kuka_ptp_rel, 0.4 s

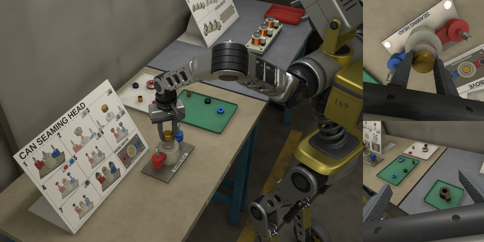R joints 4 59 34 124 -65 75 -31, 373 -266 323, 50 80 -34, 86 -50 9, 110. L joints -2 130 -31 111 -56 51 155, 305 483 129, 1 0 -100, 39 92 0, 35. Torso joints 435. Base. Camera -478 1060 1004, 59 -48 -65, -64 -77 -1

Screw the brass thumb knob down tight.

L: PTP_REL {A1 2.33, A2 -2.48, A3 0.25, A4 -0.04, A5 -3.10, A6 2.58, A7 -13.86}
L: GRIP(25.1)
